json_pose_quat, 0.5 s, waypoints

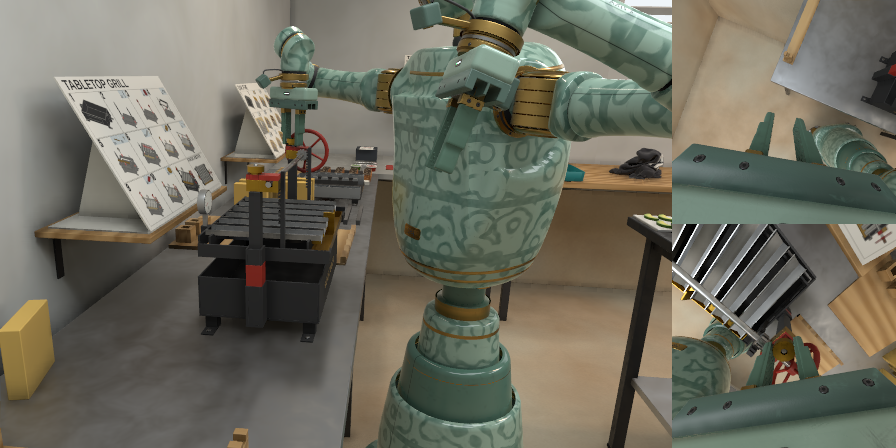R 317 -284 328, 1 1 -100, 48 -88 0, 27. L 400 431 391, 37 0 -93, -32 -94 -13, 28. Base. Camera 769 944 484, -41 -87 -27, -91 41 3
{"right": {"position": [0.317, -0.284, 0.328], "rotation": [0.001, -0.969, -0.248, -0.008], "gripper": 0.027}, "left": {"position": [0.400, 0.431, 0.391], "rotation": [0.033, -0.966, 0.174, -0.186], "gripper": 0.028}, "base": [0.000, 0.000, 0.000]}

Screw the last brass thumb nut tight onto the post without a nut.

{"right": {"position": [0.317, -0.284, 0.326], "rotation": [0.009, -0.957, 0.289, -0.005], "gripper": 0.000}, "left": {"rotation": [0.031, -0.966, 0.174, -0.186]}}
